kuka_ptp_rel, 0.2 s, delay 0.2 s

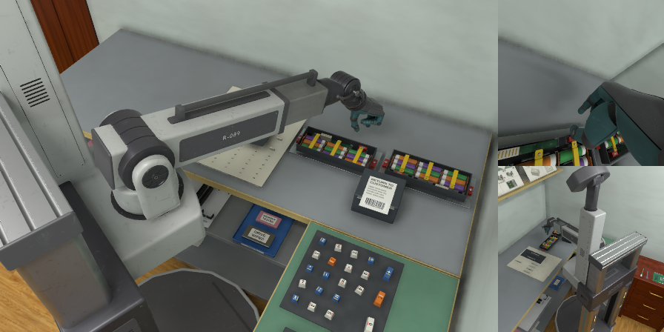R joints 3 80 114 -7 -43 11, 746 -31 87, 0 -1 -100, 99 -17 0, 10, tips 15 27 122, 15 68 123, 7 36 87, -8 31 78, -18 32 71. Torso joints 692. Base. Camera -142 -660 1030, 40 55 -73, 80 -60 -2

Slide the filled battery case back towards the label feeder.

PTP_REL {A1 1.47, A2 -0.61, A3 -18.0, A4 9.82, A5 -2.66, A6 -17.37}
GRIP(10.2)
